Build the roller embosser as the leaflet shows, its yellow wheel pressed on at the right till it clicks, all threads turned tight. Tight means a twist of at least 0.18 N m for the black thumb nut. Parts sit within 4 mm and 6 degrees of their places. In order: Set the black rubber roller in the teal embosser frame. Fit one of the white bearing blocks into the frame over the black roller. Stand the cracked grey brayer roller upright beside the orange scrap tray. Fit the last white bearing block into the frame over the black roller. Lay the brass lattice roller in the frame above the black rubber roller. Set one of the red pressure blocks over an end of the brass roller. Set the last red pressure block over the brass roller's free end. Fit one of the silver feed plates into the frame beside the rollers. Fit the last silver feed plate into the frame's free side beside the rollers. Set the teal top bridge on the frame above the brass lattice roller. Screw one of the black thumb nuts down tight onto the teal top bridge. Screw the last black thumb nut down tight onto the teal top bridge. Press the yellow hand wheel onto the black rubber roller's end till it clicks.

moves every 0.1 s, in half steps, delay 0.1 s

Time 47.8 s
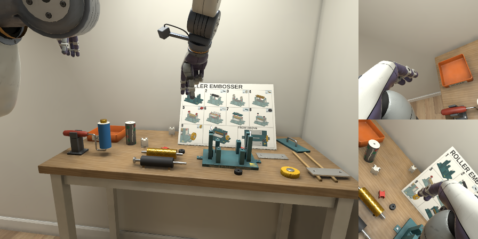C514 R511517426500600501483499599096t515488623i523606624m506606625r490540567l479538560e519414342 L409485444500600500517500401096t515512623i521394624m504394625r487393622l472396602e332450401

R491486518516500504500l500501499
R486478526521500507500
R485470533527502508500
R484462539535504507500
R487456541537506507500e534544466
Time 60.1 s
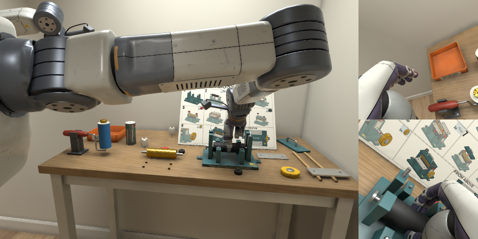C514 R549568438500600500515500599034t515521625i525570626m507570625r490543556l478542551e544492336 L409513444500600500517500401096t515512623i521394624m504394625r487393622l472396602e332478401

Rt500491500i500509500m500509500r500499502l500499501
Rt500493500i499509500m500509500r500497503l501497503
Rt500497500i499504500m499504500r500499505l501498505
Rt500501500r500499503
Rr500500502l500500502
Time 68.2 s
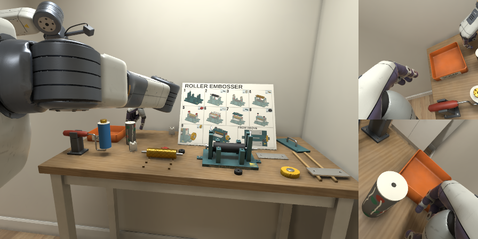C514 R452567496500600500400500507021t515522624i515571625m506543574r490540566l478539560e489518418 L409513444500600500517500401096t515512623i521394624m504394625r487393622l472396602e333478401

hold
R500500500499500502500
hold
hold
R497502494498516499500
R491504486498532499500
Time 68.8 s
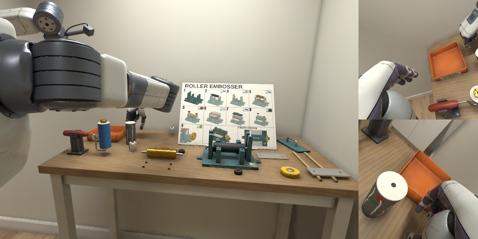C514 R451567496500600500401500511021t515522624i515571625m506543574r490540566l478539560e491519418 L409513444500600500517500401096t515512623i521394624m504394625r487393622l472396602e333478401

R486504476500546500500
R481502472502554501500e579508454
R479502468502560501500
R477504467500562500500
R475506466500562500500
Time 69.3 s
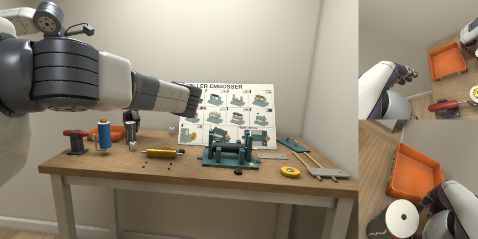C514 R447568489501600500417500556021t515522624i515571625m506543574r490540566l478539560e509520407 L409513444500600500517500401096t515512623i521394624m504394625r487393622l472396602e332478401

R477504467499560502500
R477504467499562502500
R478504470500562500500
R478506470500562500500
R478504470500560500500t500499500
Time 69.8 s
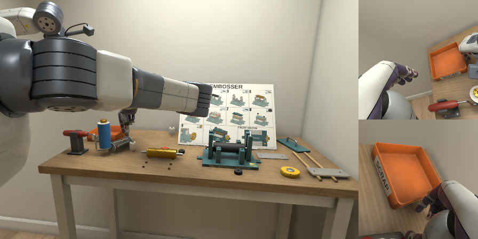C514 R442568481501600500453500589019t514524624i515571625m506543574r490540566l478539560e514520403 L409513444500600500517500401096t515512623i521394624m504394625r487393622l472396602e332478401

R480506473500554500500t501497501
R486508479500544500500
R493518487500526500500
R497526494498512499500t500498500
R499520497
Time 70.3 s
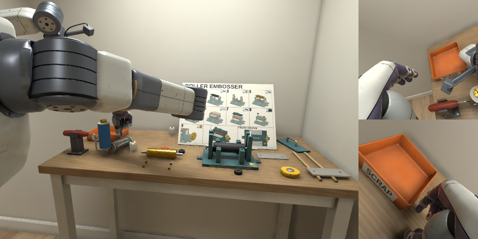C514 R437571476500600500489500599019t517523624i515571625m506543574r490540566l478539560e511523405 L409513444500600500517500401096t515512623i521394624m504394625r487393622l472396602e332478401

Rt498497500e499496502
hold
R502500501t498497500
Rt498497500
Rt499504500i500497500
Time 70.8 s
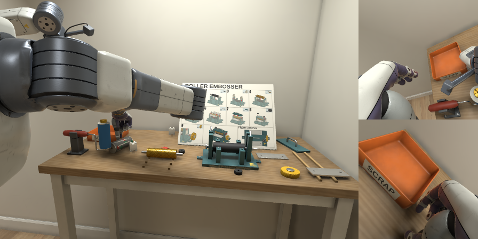C514 R437573475501600499490501599021t516522624i515571625m506543574r490540566l478539560e510523405 L409513444500600500517500401096t515512623i521394624m504394625r487393622l472396602e332478401

hold
Ri500497500
Rt499504500i500497500
Rt499504500i500497500
Ri500497500
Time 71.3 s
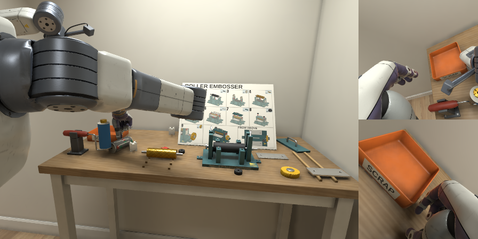C514 R438573475501600499490501599013t515527624i515568625m506543574r490540566l478539560e510523405 L409513444500600500517500401096t515512623i521394624m504394625r487393622l472396602e332478401

Rt500504500i500497500
Rt500504500i500497500
Rt500504500i500497500
Rt500504500i500497500
Rt500504500i500496500
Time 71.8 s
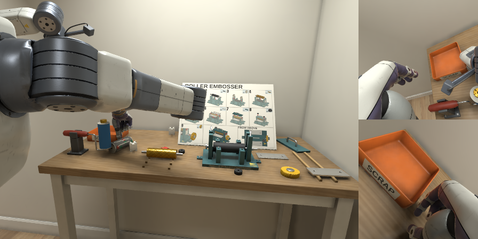C514 R438573475501600499489501599005t515533624i516563625m506543574r490540566l478539560e510523405 L409513444500600500517500401096t515512623i521394624m504394625r487393622l472396602e332478401

Rt500504500i500496500
Rt500504500i500496500
Rt500504500i501496500
Rt500504500i501496500
Rt499504500i500496500
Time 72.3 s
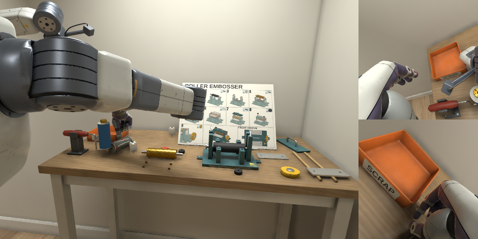C514 R438573475501600499489501599000t515540624i516557625m506543574r490540566l478539560e510523405 L409513444500600500517500401096t515512623i521394624m504394625r487393622l472396602e332478401

Rt500503500i500496500
Rt500502500i500496500
R501490498500498500500t500502499i500498499
R504470497500494500500t501507498i501494498m500500499r500500499l501500499
R515460490500482500500m500500497r500500497l501500497
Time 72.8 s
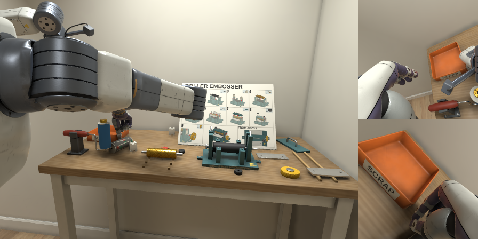C514 R438570475500600499488501599000t515542624i516554625m506543574r490540566l479539560e511522405 L409513444500600500517500401096t515512623i521394624m504394625r487393622l472396602e332478401

R528462478500466500500t501505499i501496499
R538468471499452502500m500500497r500500497l500500497
R545474467499444502500m500500497r500500497
R547478471499444502500t500505498r500501498l500501498
R547484476499444502500
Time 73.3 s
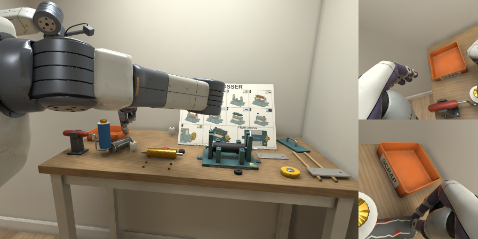C514 R447562468500600500449501586000t515543625i517554626m506543569r490540561l479540555e523516395 L409513444500600500517500401096t515512623i521394624m504394625r487393622l472396602e332478401

R549490485500442500500t500504498r500501499
R549498493500442500500
R550504504499442502500
R552514512499442502500i500496499
R554520522500442500500t500504499e485506519
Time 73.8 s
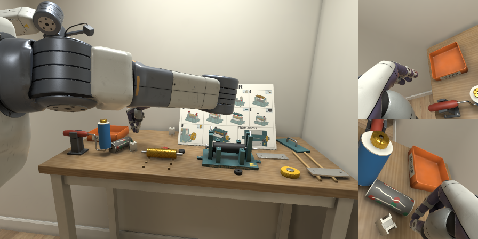C514 R460562467500600500413500549000t515543624i517554626m506543569r490541561l478540555e527515390 L409513444500600500517500401096t515512623i521394624m504394625r487393622l472396602e332478401

R554524527500442500500
R548526526500446500500
R539532521500456500500
R526534514500470500500
R512534507500484500500t501504498
